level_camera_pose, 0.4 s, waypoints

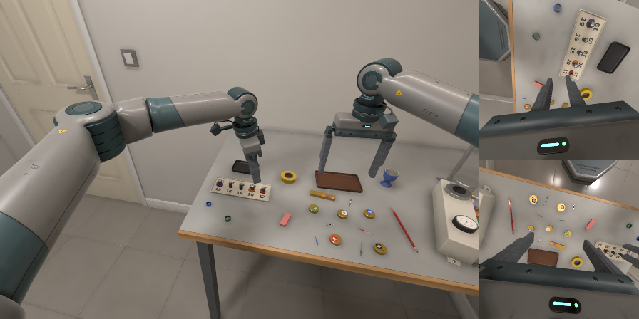R 304 404 507, 0 100 0, -99 0 14, 128. L 51 482 578, 19 98 4, -18 -1 98, 34. Camera 1468, 0 59 81, 100 0 0
R576601377500600500401500514128 L513621395519598504482499598034

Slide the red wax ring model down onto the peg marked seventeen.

L512620394518598504482500598034
